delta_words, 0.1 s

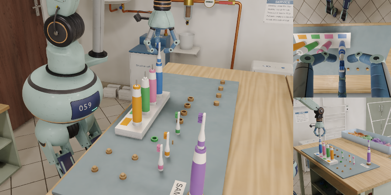R 47 278 961, -3 100 1, 78 2 63, 29, tips 0 -23 133, 19 11 132, -19 11 133. Base. Camera 486, 0 43 90, 100 0 0

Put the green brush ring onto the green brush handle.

R up 51 tipaway 0 open 5t500498499i503502500m497501500
